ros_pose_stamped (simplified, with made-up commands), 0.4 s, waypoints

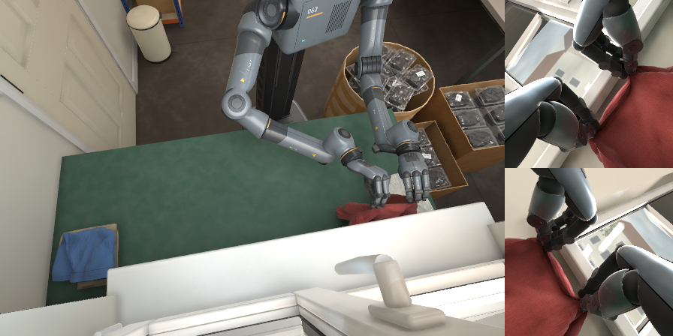R 728 -145 243, 87 -24 -43, 49 32 81, 0, tips 15 40 124, 24 52 125, 6 50 125, -13 47 121. L 758 -42 237, 88 -22 -43, -27 51 -82, 0, tips 16 -47 121, 24 -52 125, 6 -51 124, -13 -48 121. Base. Camera 743 -566 974, -34 17 -93, 42 91 1
right_pose: {position: {x: 0.7281, y: -0.1446, z: 0.2435}, orientation: {x: 0.539, y: 0.651, z: 0.219, w: 0.489}}
right_gripper: {position: 0.0000}
right_thumb: {thumb_x: 0.0155, thumb_y: 0.0397, thumb_z: 0.1239}
right_index: {index_x: 0.0239, index_y: 0.0522, index_z: 0.1255}
right_middle: {middle_x: 0.0056, middle_y: 0.0498, middle_z: 0.1247}
right_ring: {ring_x: -0.0126, ring_y: 0.0473, ring_z: 0.1208}
left_pose: {position: {x: 0.7582, y: -0.0419, z: 0.2374}, orientation: {x: -0.361, y: 0.764, z: -0.340, w: 0.413}}
left_gripper: {position: 0.0000}
left_thumb: {thumb_x: 0.0159, thumb_y: -0.0472, thumb_z: 0.1208}
left_index: {index_x: 0.0239, index_y: -0.0521, index_z: 0.1247}
left_middle: {middle_x: 0.0056, middle_y: -0.0509, middle_z: 0.1241}
left_ring: {ring_x: -0.0126, ring_y: -0.0479, ring_z: 0.1210}
base: {forward: 0.0000, left: 0.0000, turn_left: 0.000}

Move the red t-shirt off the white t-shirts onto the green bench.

right_pose: {position: {x: 0.7175, y: -0.1831, z: 0.2273}, orientation: {x: 0.547, y: 0.660, z: 0.213, w: 0.469}}
right_thumb: {thumb_x: 0.0225, thumb_y: 0.0773, thumb_z: 0.1036}
right_index: {index_x: 0.0219, index_y: 0.0272, index_z: 0.1135}
right_middle: {middle_x: 0.0056, middle_y: 0.0384, middle_z: 0.1184}
right_ring: {ring_x: -0.0122, ring_y: 0.0480, ring_z: 0.1206}
left_pose: {position: {x: 0.7478, y: -0.0801, z: 0.2225}, orientation: {x: -0.367, y: 0.775, z: -0.327, w: 0.396}}
left_thumb: {thumb_x: 0.0220, thumb_y: -0.0739, thumb_z: 0.1047}
left_index: {index_x: 0.0219, index_y: -0.0301, index_z: 0.1136}
left_middle: {middle_x: 0.0056, middle_y: -0.0410, middle_z: 0.1188}
left_ring: {ring_x: -0.0128, ring_y: -0.0478, ring_z: 0.1210}
base: {forward: 0.0001, left: 0.0000, turn_left: 0.000}
